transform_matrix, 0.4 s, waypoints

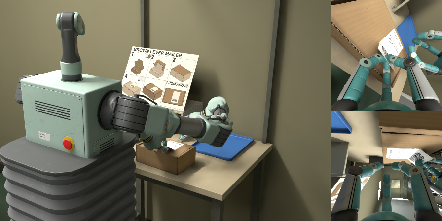R 629 -65 989, 4 75 -67, -87 35 34, 27, tips 0 -22 147, 19 11 147, -19 11 147. L 528 -32 953, 80 -4 -60, 60 -3 80, 0, tips 0 8 146, 5 -3 145, -5 -3 146. Base. Camera -888 -911 1703, 80 50 -33, 53 -85 1
right matrix: -0.484 -0.874 0.043 0.629 -0.567 0.350 0.745 -0.065 -0.667 0.336 -0.665 0.989; gripper: 0.027; thumb: 0.000 -0.022 0.147; index: 0.019 0.011 0.147; middle: -0.019 0.011 0.147
left matrix: 0.049 0.604 0.796 0.528 0.999 -0.028 -0.040 -0.032 -0.002 0.797 -0.604 0.953; gripper: 0.000; thumb: 0.000 0.008 0.146; index: 0.005 -0.003 0.145; middle: -0.005 -0.003 0.146
base: 0.000 0.000 0.000

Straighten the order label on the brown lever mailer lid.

right matrix: -0.484 -0.874 0.042 0.597 -0.567 0.350 0.745 -0.036 -0.666 0.336 -0.665 0.966; gripper: 0.028
left matrix: 0.048 0.603 0.796 0.528 0.999 -0.027 -0.040 -0.032 -0.002 0.797 -0.604 0.953; gripper: 0.009; thumb: 0.000 -0.008 0.137; index: -0.012 0.007 0.132; middle: 0.013 0.007 0.132
